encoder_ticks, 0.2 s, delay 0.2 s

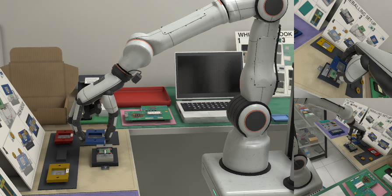R joints -4 -12 126 -15 33 2, 555 45 82, 2 0 -100, 100 -2 2, 53, tips 22 28 177, 34 102 178, 8 102 178, -14 60 80, -31 60 73. Torso joints 275. Base. Camera 550 1448 648, -10 -95 -31, -99 11 1
2001,1916,3477,1875,2421,2066,53,22,28,177,34,102,178,8,102,178,-14,60,80,-31,60,73,275,0,0,2048

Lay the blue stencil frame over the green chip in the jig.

1988,1879,3527,1868,2419,2083,38,23,48,173,33,93,176,8,93,175,-15,60,79,-31,60,73,275,0,0,2048
